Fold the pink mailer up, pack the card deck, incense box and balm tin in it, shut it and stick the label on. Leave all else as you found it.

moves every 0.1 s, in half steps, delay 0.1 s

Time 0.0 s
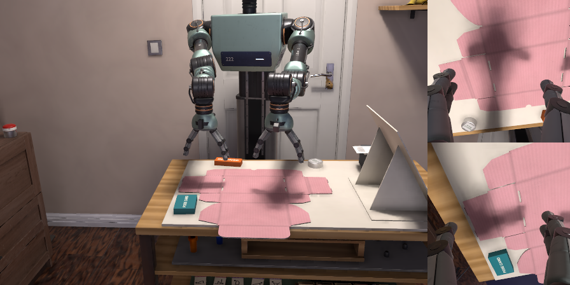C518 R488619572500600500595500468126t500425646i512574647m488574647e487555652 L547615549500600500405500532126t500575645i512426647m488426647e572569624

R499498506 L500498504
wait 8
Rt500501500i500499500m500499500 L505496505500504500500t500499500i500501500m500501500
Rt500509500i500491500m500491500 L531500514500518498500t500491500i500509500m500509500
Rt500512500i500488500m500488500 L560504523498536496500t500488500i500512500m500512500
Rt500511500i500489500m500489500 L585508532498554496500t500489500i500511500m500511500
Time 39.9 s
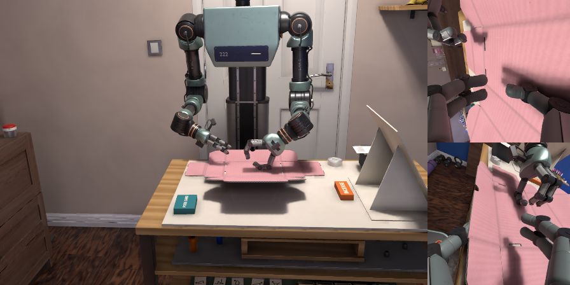C518 R510635622583543464486454412068t500456642i512541642m488540642e476595719 L528637595421561501561579493024t500518627i512477631m488477631e590598672

R498486484514496500500t500505500 L498518504t500514505
R496476467524492499500 L496520502503498504500t500515505
R495472455530492500500t500506499 Lt500516505
R494476445532494500500 Lt500516506
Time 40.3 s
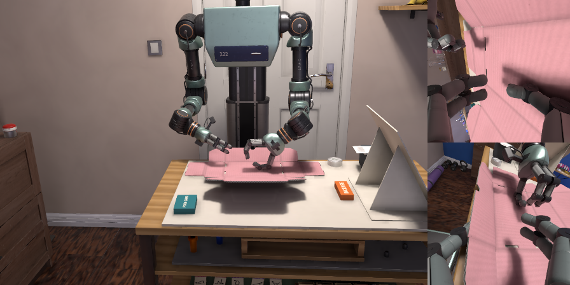C518 R509632619584546472489464407068t500455642i512541642m488540642e476596714 L528637595421561500561579493026t500520627i512477631m488477631e590598672

R495484437528494499500t500507499 Lt500517506
R496490429520492500500 Lt500518506
R497502425508488501500t500508499
R497512427498486502500 Lt500519505
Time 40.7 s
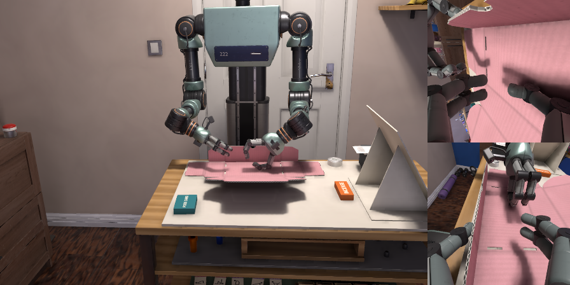C518 R509629607585550485494480402067t500456642i512541642m488540642e474598695 L528637595421562500561579494027t500521628i512477631m488477631e589598672

R497522439494490501500t500508499 Lt500519505
R497522457494496501500
R499506494500502502500 Lt500520505
R498486532506508501500
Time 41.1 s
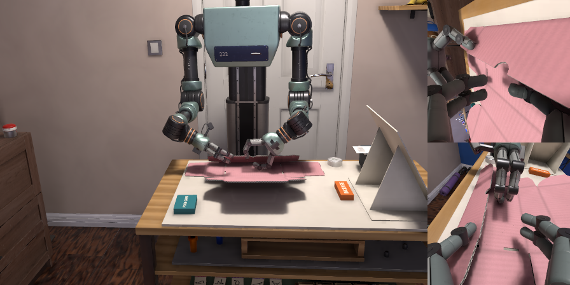C518 R508632598586549489500478403066t500457641i512541642m488540642e472596681 L528637595421562500562579494028t500522629i512477631m488477631e589598672

R500478566508512499500 L502524502
R498472582512512497500
R482460566525518493500t500501500
R460452528536522486500 Lt500519504
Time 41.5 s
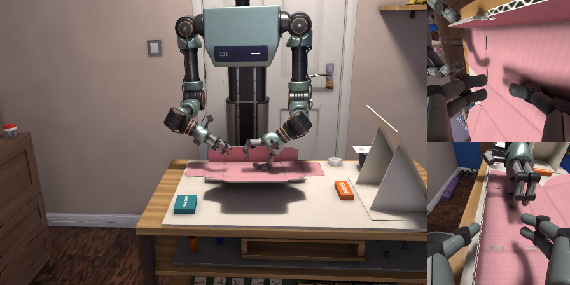C518 R508627611586549485491485401060t500463641i512541642m488540642e474598695 L528637595421562500561579494029t500523629i512477631m488477631e589598672

R442470479534522482500t500497500 Lt500518504
R433496440528520483500t500495500
R431512419524520485500 Lt500518504
R438516412524522483500 Lt500517503
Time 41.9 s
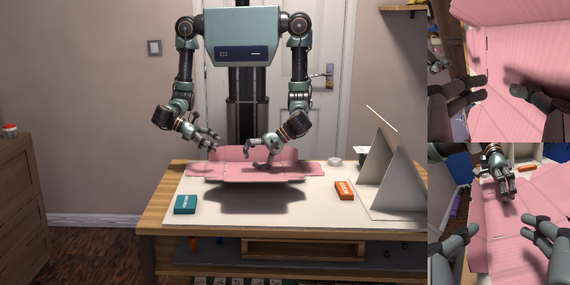C518 R496622606588543482476510403063t500460641i512541642m488540642e461597695 L527637595421562500561579494029t500523629i512477631m488477631e589598672

R448520411531528479500
R462522411537534476500t500499501
R478526415539538474500
R493526423541538475500 Lt500517504
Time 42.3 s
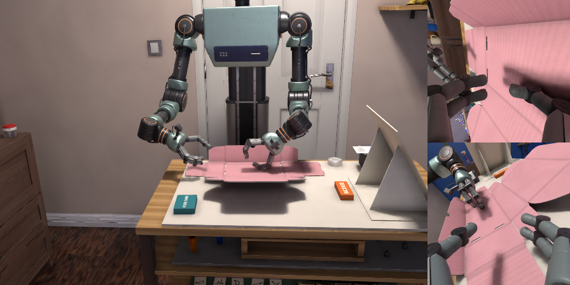C518 R486626588590534472460536415065t500458641i512541642m488540642e453594681 L527637594421562500562579494029t500523628i512477631m488477631e589598672

R501526426544540473500
R503526428542540473500 Lt500516504
R504524436537536476500
R502520448530530481500
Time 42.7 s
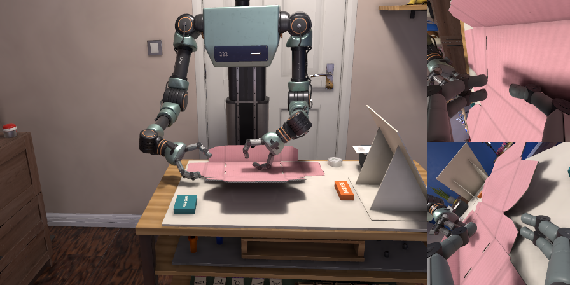C518 R485631572586527457451567444065t500458642i512541642m488540642e455591671 L527637594421562500562579494029t500523627i512477631m488477631e589598672

R502512468520518488500
hold
R502502496
Rm500504501 Lt500515505
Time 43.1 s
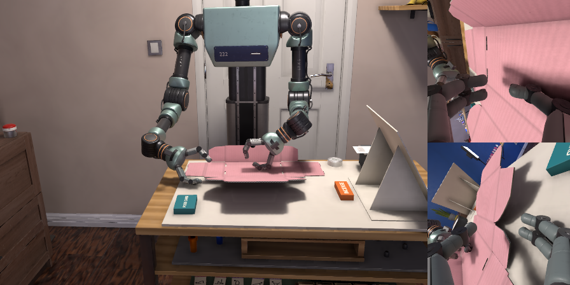C518 R485633567583526451451576458064t500458642i512541642m488538642e456590667 L527637594421562500562579494029t500523627i512477631m488477631e589598672

R506502499
R526502499500492500500m500504501
R550502500500484500500m500504500
R569504498500480500500
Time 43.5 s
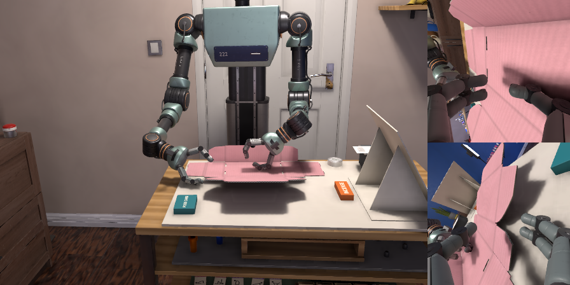C518 R488632567584526453452576456065t500458642i512541642m488540643e457590667 L527637594421562500562579494029t500523628i512477631m488477631e589598672

R573504497500480500500m500503500 Lt500514504
R573504497500478500500m500503500
R571504498498476500500
R559502511490472503500
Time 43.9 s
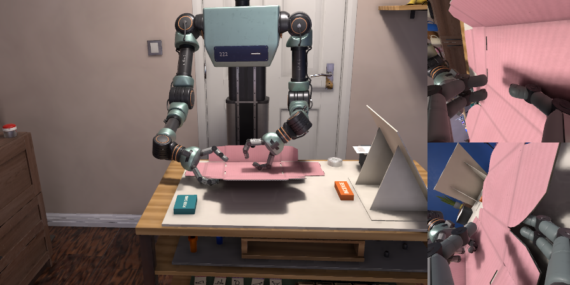C518 R502632566590527465458576450066t500458642i512541642m488541643e463588660 L527637594421562500562579494028t500522627i512477631m488477631e589598672

R543500527479470506500
R525498541467466508500 Lt500514505
R516496550461464509500
R512500550459468509500m500497500
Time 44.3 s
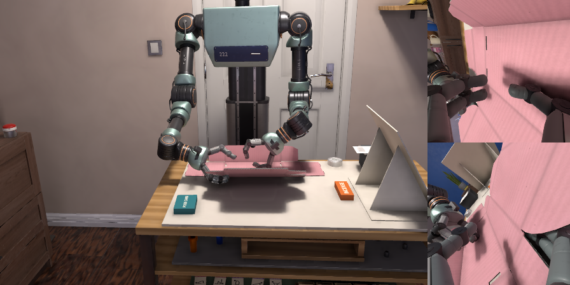C518 R508632572594527481467562429069t500458642i512542642m488546642e465585655 L528637594422562500562578494028t500522627i512477631m488477631e589598672

R511504544457472509500m500495500
R510508535455476509500m500493501 Lt500514505
R509510529455478509500i500496501m500493501
R505510527452478510500i500495501m500493501 Lt500514505
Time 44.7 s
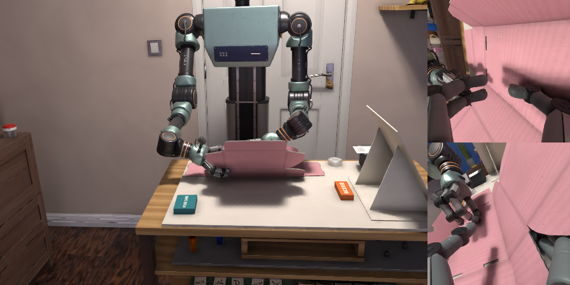C518 R508632579594532489479532408069t500458642i512544643m488544642e466587659 L528637594422562500562578494028t500522627i512477631m488477631e589598672

R505510525450476510500i500494500m500494500
R504508521450478510500i500493500
R502508514450478512500i500492500
R500508514450478512500i500492500m500499500
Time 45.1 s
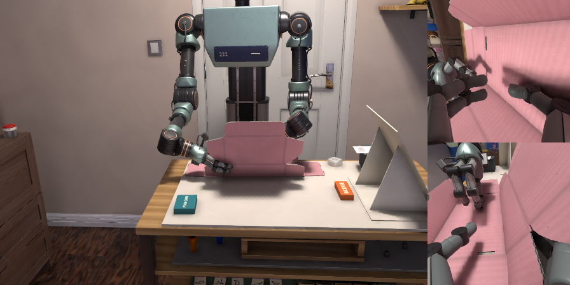C518 R508634583593536492490502400066t500458642i512544643m488539643e467589662 L528637594421562500562578494027t500522627i512477631m488477631e589598672

R502508514450478512500i500492499m500502500
R502514518456480511500i500492499m500503500
R502522518467484510500
R501528512481490506500
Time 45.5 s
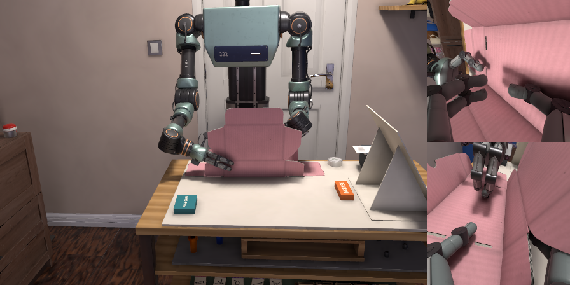C518 R508636586591541492507466406066t500458642i512542643m488539643e468591666 L528637594421562500562579494027t500521627i512477631m488477631e589598672

R501528506
R500520504i500492499
hold
hold
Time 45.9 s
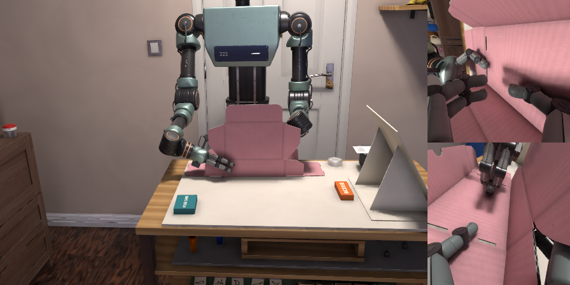C518 R508639587591541492509462408064t500460641i512542643m488540643e468591665 L528637594421562500561579494028t500522628i512477631m488477631e589598672

Rt500497501i500491499
L500520502
Rt500496501 L500500502
Ri500491499 L504478502505500505500
Rt500495501 L515452508507492505500
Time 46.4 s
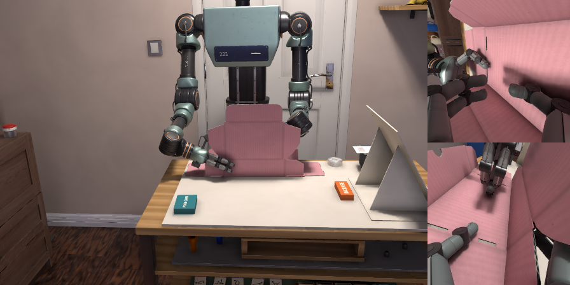C518 R508639587591541493509463408064t500460641i512542643m488540643e468591665 L528637595421562500561579494028t500522628i512477631m488477631e589598672

L530434518512480501500t500503501
Ri500492499 L550450534518464498500t500493498
Rt500496501 L567476546525452497500t500490498
L576492553529446495500t500491498
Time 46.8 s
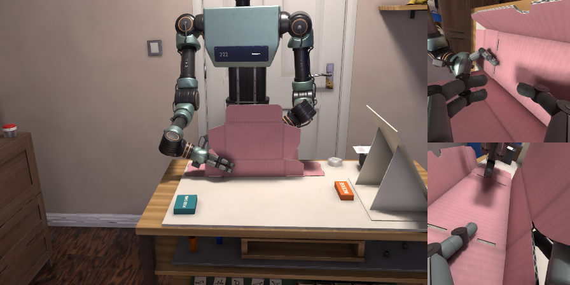C518 R508639587591541494510464407065t500459641i512541642m488540643e468591665 L534626598422562494561578509039t500533632i512477631m488477631e597597678

L576494551529444495500
Rt500495501 L576496551529442495500
L576496553531440494500
L574494551529442493500
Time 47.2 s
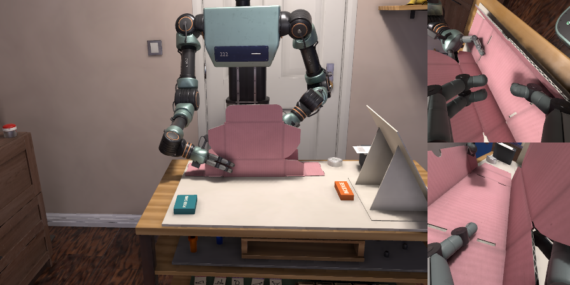C518 R508639587591541493510464407065t500459641i512541642m488540643e468591665 L550625609430568477552570548030t500524630i512477631m488477631e620588696

Rt500495502i500493500 L576496551529442493500
L573504545529446495500
L563516532525452497500
Rt500494501 L540544505516468498500
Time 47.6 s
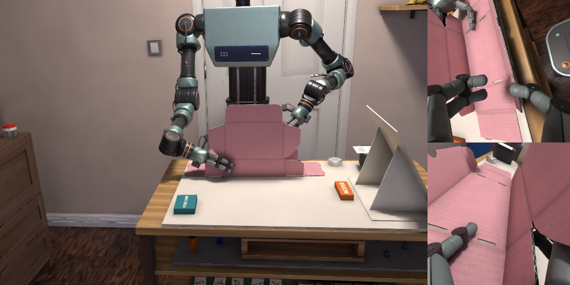C518 R508639587591541493510464407064t500459642i512541643m488540643e468591665 L566625619445577467529555578030t500524630i512477631m488477631e644568702

L515568476
L501570458
Rt500494501 L498554451500504502500
R500518504 L499524443500512504500
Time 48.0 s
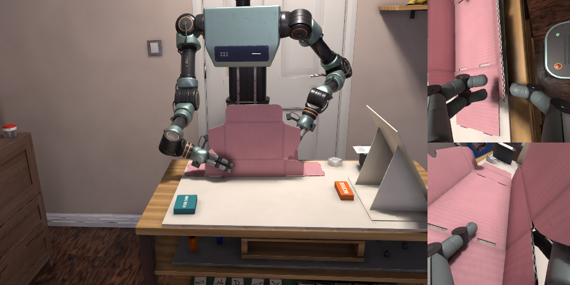C518 R508639587591541493510464407065t500459642i512541643m488540643e468591665 L572636616450580465518549585030t500524630i512477631m488477631e639573704

L498498435500518504500
Rt500493501 L485480438498526504500
L468476448497532506500
Ri500494499 L450474460495538505500t500499499
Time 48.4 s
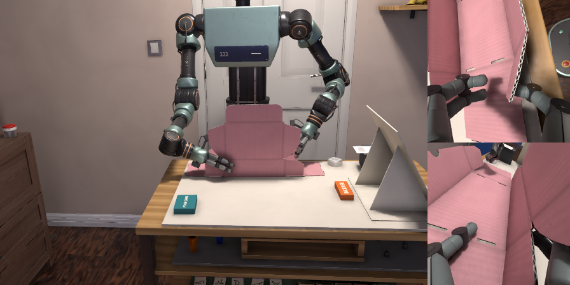C518 R508639587591541493510464407065t500459642i512540643m488540643e468591665 L571638606445578470525550583031t500525630i512477631m488477631e635580693

L439476473493542505500
L435482490492542503500
L433488504492542503500t500499499
R499518506494500503500i500495499 L440494515492536501500
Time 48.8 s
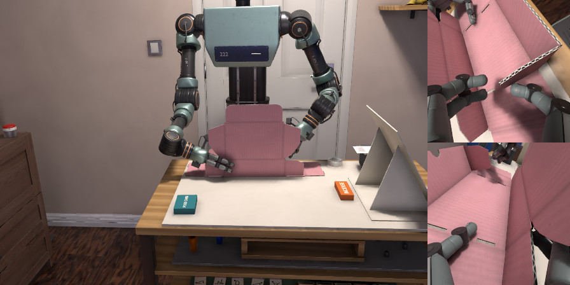C518 R508639587591541494510464407065t500458642i512540643m488540643e468591665 L559633599435575485547555569030t500524629i512477631m488477631e623590683

L453498519494524499500
L491500507498508498500
L527498491502494498500
L561496491506482499500t500500501
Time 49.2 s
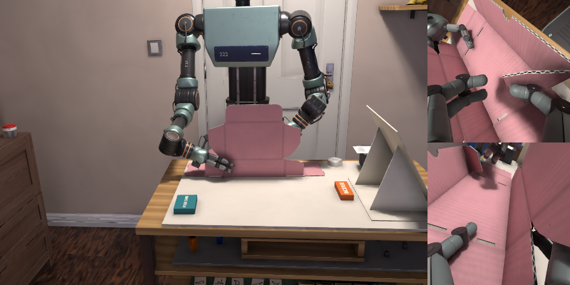C518 R508639587591541494510464407065t500458642i512540642m488540643e468591665 L550632602433574494559558557030t500524629i512477631m488477631e611594681

Rt500493501i500495500 L576490501508476497500
L564468518507476495500
Ri500496500 L543444527505482495500
L518434520493500495500
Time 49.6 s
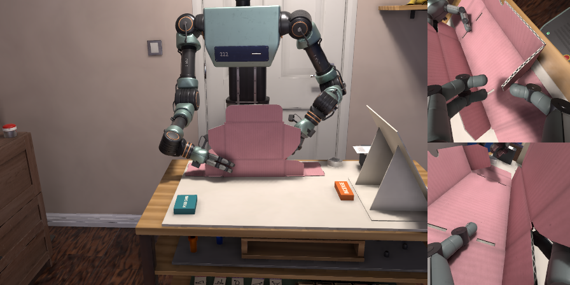C518 R508639587591541494510464407065t500458642i512541642m488540643e468591665 L564629602436576488551554567030t500524630i512477631m488477631e631585682

Rt500492500 L502436500480520496500
L491452475468536498500
L487468458462546501500
L484476452459550503500
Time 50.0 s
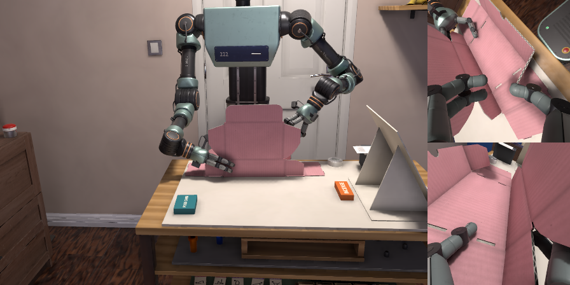C518 R508639587591541493510464407065t500458641i512541643m488540643e468591665 L566617602437576485559559555030t500524630i512477631m488477631e643575679

L484476452458552501500
L484476452458550501500
Rt500493501 L485478456462546501500
L491486475476528501500
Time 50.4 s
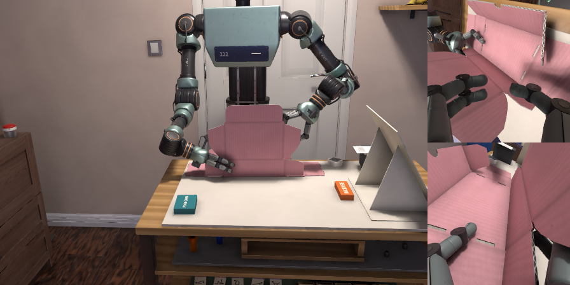C518 R508639587591541493510464407066t500458641i512541643m488540643e468591665 L563612594431572487570570516030t500524630i512477631m488477631e637581671

Rt500493502 L497494490
hold
L500500500500500500500
hold
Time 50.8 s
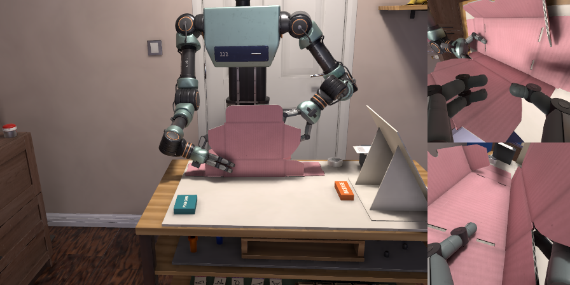C518 R508639587591541493510464407065t500458641i512541643m488540643e468591665 L561610589429569488570571494030t500524630i512477631m488477631e635582667

Rt500492501
hold
hold
L498500500
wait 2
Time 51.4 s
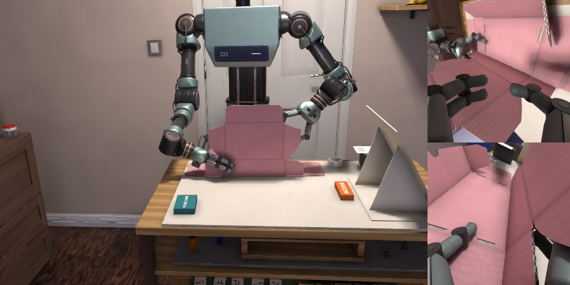C518 R508639587591541494510464407065t500458642i512541643m488540643e468591665 L561610589429569488570571494030t500524630i512477631m488477631e634582667

hold
L505506495498498500500i500501500
L515516490496498498500t500496498i500504499m500504499
L528530483494496497500t500497500i500503500m500503500
L539542478492494499500t500496499i500503499m500503499
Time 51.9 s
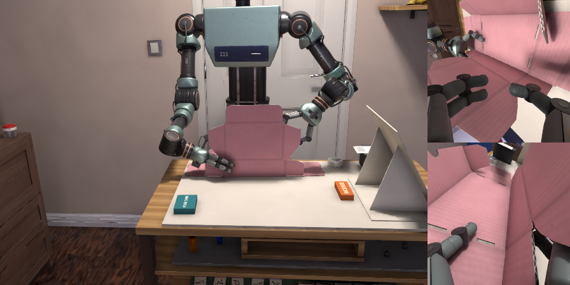C518 R508639587591541493510464407065t500458642i512541643m488540643e468591665 L563612587429570486571570493027t500522629i512479630m488478630e635582667

L552554472488492499500t500492496i500507497m500507497
L558560467486492498500t500501500i500501500m500501500
L561564465486492496500t500496499i500505499m500505499
L559564463484490496500t500502503i500499502m500499502
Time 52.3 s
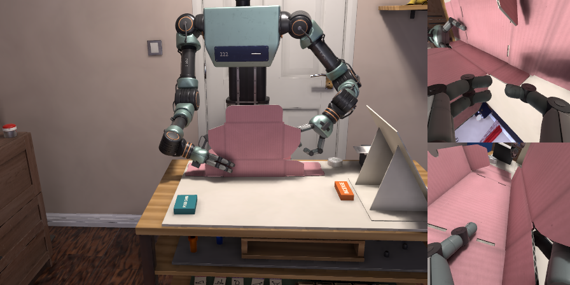C518 R508639587591541493510464407065t500458642i512541643m488540643e468591665 L574624581431569477572569492018t500518627i512483629m488483629e639579670

L551560458486490496500t500498500i500502500m500502500
L538550450488492499500t500502501i500498501m500499501
Ri500495499 L512530437m500499501
L486514434t500502501
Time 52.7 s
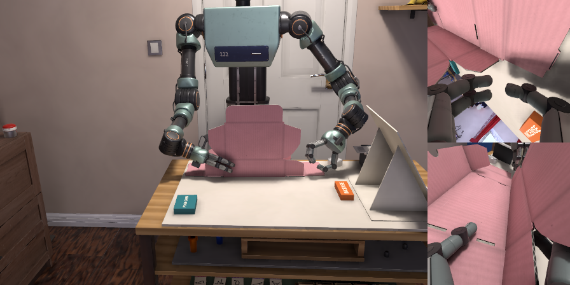C518 R508639587591541493510464407065t500458642i512541643m488540643e468591665 L584635571433567467573568489017t500518629i512483630m488483630e637581668

Rt500491501 L456510461506498497500
L442512497513498495500
Rt500492501 L458508535510500497500
L483500560504500498500
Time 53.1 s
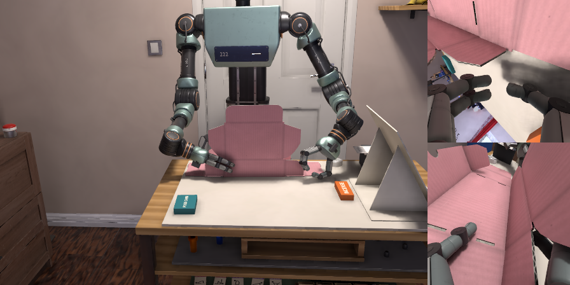C518 R508639587591541494510464407066t500458642i512541642m488540643e468591665 L577638565434569469574567493020t500519629i512482630m488482631e625587661

Ri500496500 L493498574500500498500
L483496573500500496500
L466498564
L451498555500500498500
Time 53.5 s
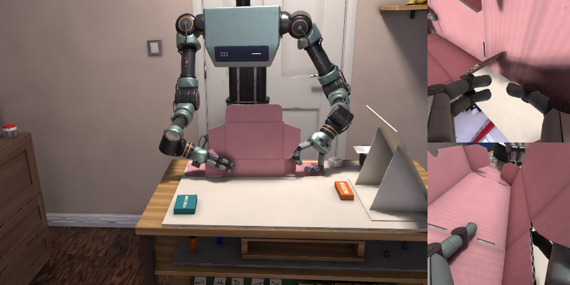C518 R508639587591542494510464407065t500458641i512540642m488540643e468591665 L573638580436571471575565494020t500519629i512482630m488482631e629587672

Ri500497500 L438498543500500496500
Rt500492501 L430498528i500499501
Ri500497500 L427500503498500496500
Ri500497500 L429500484499502494500
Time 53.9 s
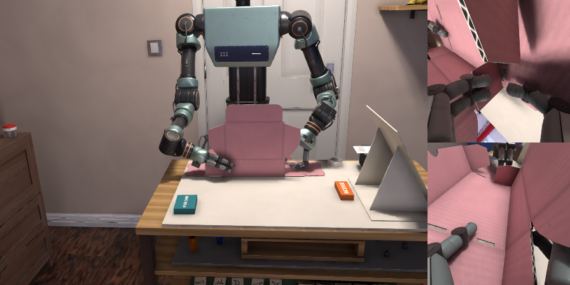C518 R508638587591541493510464407065t500458642i512540643m488540643e468591665 L562637588437572470577564494020t500519629i512482630m488482631e620591681

L443500469
Ri500497500 L464500467500500496500
L495500493500500498500m500499500
L524498521500500502500
